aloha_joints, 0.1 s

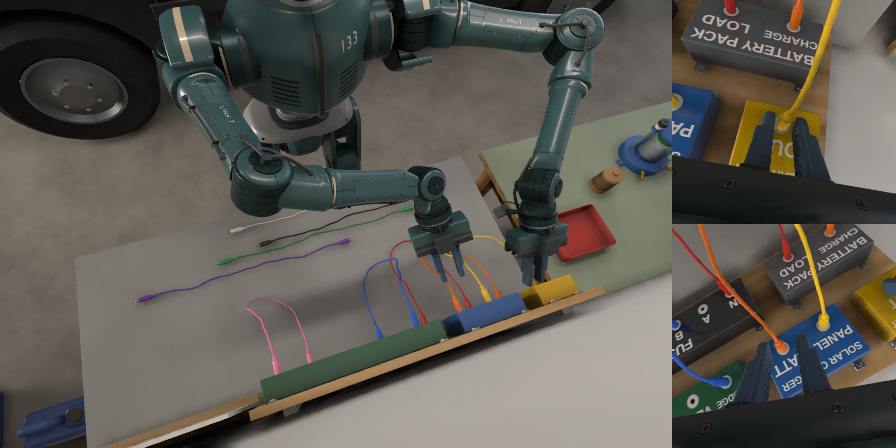R joints 98 -10 -109 81 -130 65 -62, 532 168 1036, 72 19 -67, 5 95 32, 25. L joints 105 62 -122 101 -126 39 -120, 591 343 1017, 70 -1 -72, 1 100 0, 19. Torso joints 459. Base. Camera 639 -160 1760, -36 17 -92, 31 95 5
[1.838, 1.087, -2.135, 1.763, -2.200, 0.682, -2.094, 0.17, 1.702, -0.175, -1.901, 1.405, -2.274, 1.131, -1.075, 0.23, 0.459, 0.000, 0.000, 0.000]

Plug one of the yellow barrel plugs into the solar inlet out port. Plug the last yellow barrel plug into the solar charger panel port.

[1.838, 1.088, -2.135, 1.763, -2.200, 0.682, -2.094, 0.24, 1.702, -0.175, -1.901, 1.405, -2.274, 1.131, -1.075, 0.23, 0.459, 0.000, 0.000, 0.000]
